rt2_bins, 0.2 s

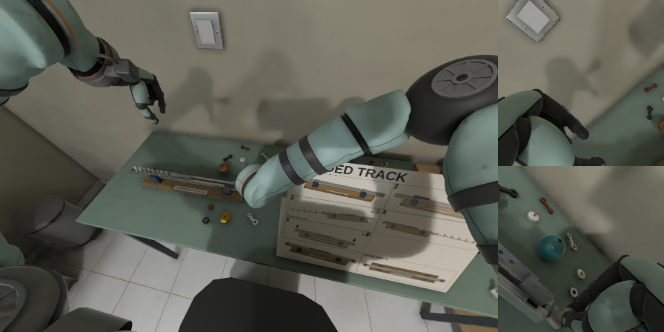R 455 42 72, 5 -4 -100, 99 -12 5, 0, tips 14 32 104, 15 43 106, 5 38 52. L 433 281 336, 0 0 -100, -99 -12 0, 14, tips 13 -21 104, 13 -58 105, 6 -37 62. Base. Head 11 41. Camera 165 19 539, 61 15 -78, 20 -98 -3

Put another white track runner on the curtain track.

0 128 129 128 128 130 134 254 128 128 128 128 128 128 128 128 128 128 128 128 128 128 128 212 128 128 128 128 128 128 128 128 128 128 128 128 128 128
